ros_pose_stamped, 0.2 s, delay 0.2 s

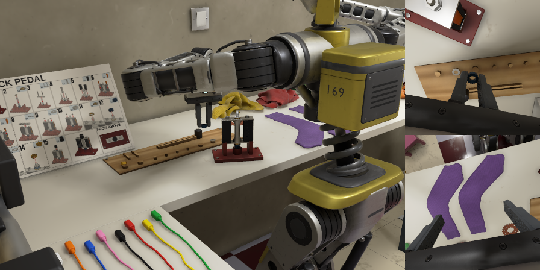R 299 -291 1052, 0 0 -100, 0 100 0, 110. L 421 100 911, 0 0 -100, 35 94 0, 19. Base. Camera -619 805 1347, 78 -52 -36, -57 -82 -3
right_pose: {position: {x: 0.2995, y: -0.2909, z: 1.0524}, orientation: {x: 0.000, y: -1.000, z: 0.000, w: 0.000}}
right_gripper: {position: 0.1100}
left_pose: {position: {x: 0.4211, y: 0.1001, z: 0.9111}, orientation: {x: 0.177, y: 0.984, z: 0.000, w: 0.002}}
left_gripper: {position: 0.0192}
base: {forward: 0.0000, left: 0.0000, turn_left: 0.000}

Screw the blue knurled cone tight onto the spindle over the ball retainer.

right_pose: {position: {x: 0.2995, y: -0.2910, z: 1.0523}, orientation: {x: 0.000, y: -1.000, z: 0.000, w: 0.000}}
left_pose: {position: {x: 0.3787, y: 0.0835, z: 0.9629}, orientation: {x: -0.121, y: 0.993, z: 0.000, w: -0.001}}
left_gripper: {position: 0.0003}
